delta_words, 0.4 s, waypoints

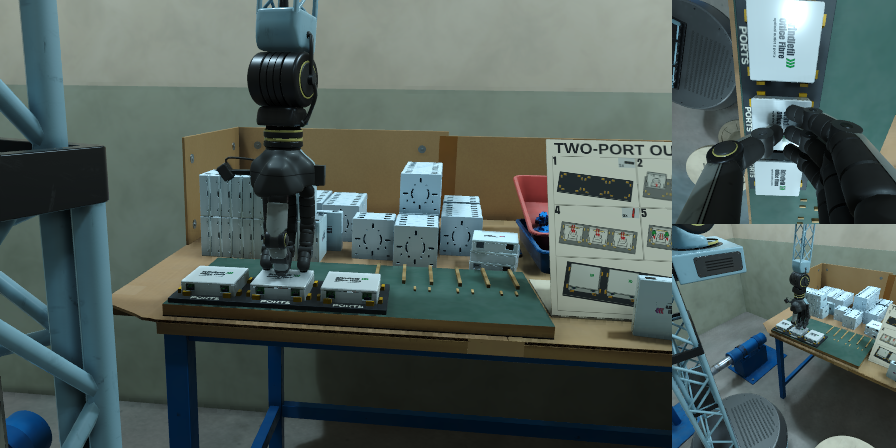R -80 259 927, 0 100 0, 13 0 99, 0, tips 0 -13 176, 30 10 178, 0 10 178, -30 11 178. Base. Camera 339, 0 21 98, 100 -1 0

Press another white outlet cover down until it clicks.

R down 13 open 1t500500500i500500500m500500500r500500500
